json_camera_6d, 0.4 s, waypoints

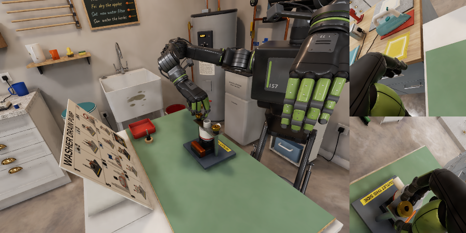R 89 -9 689, 11 87 48, 75 24 -62, 31, tips 16 24 124, 24 70 126, 6 70 125, -10 40 65, -21 39 59. L 242 -15 357, 12 86 49, 64 -45 62, 96, tips 15 12 123, 21 -106 124, 4 -106 125, -13 -107 122, -28 -104 102. Base. Camera 496, -12 -86 -49
{"right": {"position": [0.089, -0.009, 0.689], "rotation": [0.653, -0.433, 0.622, 0.749, 0.245, -0.616], "gripper": 0.031, "thumb": [0.016, 0.024, 0.124], "index": [0.024, 0.070, 0.126], "middle": [0.006, 0.070, 0.125], "ring": [-0.010, 0.040, 0.065], "little": [-0.021, 0.039, 0.059]}, "left": {"position": [0.242, -0.015, 0.357], "rotation": [-0.757, -0.236, 0.609, 0.641, -0.447, 0.624], "gripper": 0.096, "thumb": [0.015, 0.012, 0.123], "index": [0.021, -0.106, 0.124], "middle": [0.004, -0.106, 0.125], "ring": [-0.013, -0.107, 0.122], "little": [-0.028, -0.104, 0.102]}, "base": [0.000, 0.000, 0.000]}

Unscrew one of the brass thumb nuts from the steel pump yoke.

{"right": {"position": [0.091, -0.010, 0.689], "rotation": [0.985, -0.169, 0.041, 0.116, 0.460, -0.880], "gripper": 0.030, "thumb": [0.015, 0.024, 0.124], "index": [0.024, 0.070, 0.125], "middle": [0.006, 0.070, 0.125], "ring": [-0.010, 0.040, 0.065], "little": [-0.021, 0.039, 0.060]}, "left": {"position": [0.242, -0.015, 0.356], "rotation": [-0.757, -0.236, 0.609, 0.641, -0.446, 0.624], "gripper": 0.096, "thumb": [0.015, 0.012, 0.123], "index": [0.021, -0.106, 0.124], "middle": [0.004, -0.106, 0.125], "ring": [-0.013, -0.107, 0.122], "little": [-0.028, -0.104, 0.102]}, "base": [0.000, 0.000, 0.000]}
